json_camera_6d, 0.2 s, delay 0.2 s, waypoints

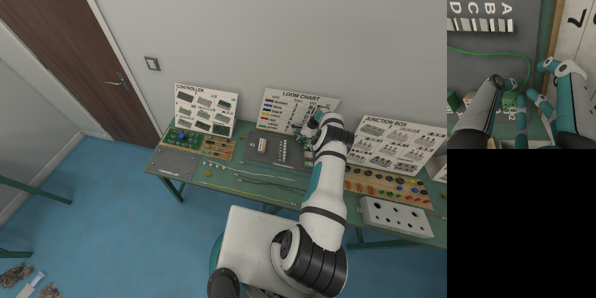R 522 -56 1083, 0 55 84, 92 -32 21, 20, tips 0 -18 147, 53 -17 147, 11 15 146, -11 15 146, -52 -17 147. Base. Camera 1760, 0 -55 -83
{"arm": {"position": [0.522, -0.056, 1.083], "rotation": [-0.380, -0.772, 0.510, 0.925, -0.319, 0.207], "gripper": 0.020, "thumb": [0.000, -0.018, 0.147], "index": [0.053, -0.017, 0.147], "middle": [0.011, 0.015, 0.146], "ring": [-0.011, 0.015, 0.146], "little": [-0.052, -0.017, 0.147]}, "base": [0.000, 0.000, 0.000]}

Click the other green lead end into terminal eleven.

{"arm": {"position": [0.523, -0.053, 1.088], "rotation": [-0.381, -0.771, 0.510, 0.925, -0.320, 0.206], "gripper": 0.020, "thumb": [0.000, -0.018, 0.147], "index": [0.054, -0.017, 0.147], "middle": [0.011, 0.015, 0.146], "ring": [-0.011, 0.015, 0.146], "little": [-0.052, -0.017, 0.146]}, "base": [0.000, 0.001, 0.001]}
